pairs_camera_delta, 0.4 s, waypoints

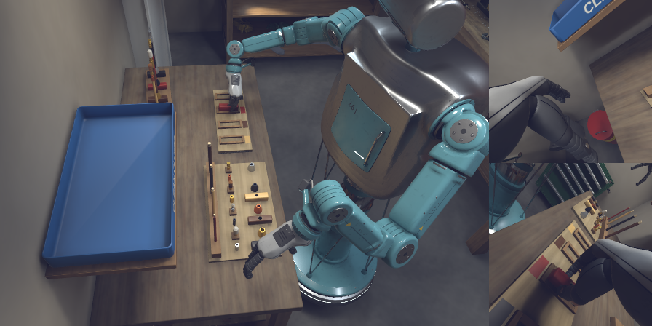R -52 -237 1565, -23 62 75, 11 78 -61, 8, tips 15 29 124, 16 61 126, 6 44 63. L 60 222 871, -4 63 77, 90 -31 30, 96, tips 15 12 123, 21 -106 124, 4 -106 125. Base. Camera 1104, 4 -63 -77

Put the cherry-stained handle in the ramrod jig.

R: position x=-2 y=+4 z=+3 rotation rx=+0.6 ry=+3.1 rz=-2.5 grip=-8 thumb thumb_x=+2 thumb_y=+13 thumb_z=-3 index index_x=+2 index_y=-13 index_z=-4 middle middle_x=+0 middle_y=+0 middle_z=+1 | L: position x=+0 y=+0 z=+0 | base forward=+0 left=+0 turn_left=+0.0
